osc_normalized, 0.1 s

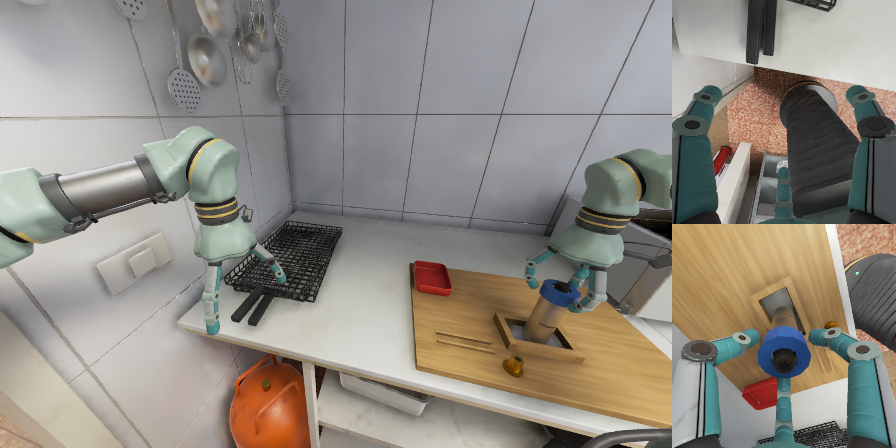R 229 -617 170, 0 0 -100, 9 100 0, 64, tips 0 -40 146, 35 20 146, -35 20 146. L 482 -16 203, 0 0 -100, 0 -100 0, 142, tips 0 82 147, 71 -41 147, -71 -41 147. Base. Camera 107 -43 501, 81 -39 -44, -43 -90 0

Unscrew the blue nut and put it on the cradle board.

[0.003, 0.002, 0.002, 0.000, 0.000, -0.332, 0.09, 0.000, 0.000, 0.000, 0.000, 0.000, 0.000, 0.000, 0.000, 0.000, 0.000, 0.000, 0.000, 0.000, 0.000, 0.000, -1.00, 0.000, 0.000, 0.000, 0.000, 0.000, 0.000, 0.000, 0.000, 0.000, 0.000, 0.000, 0.000]
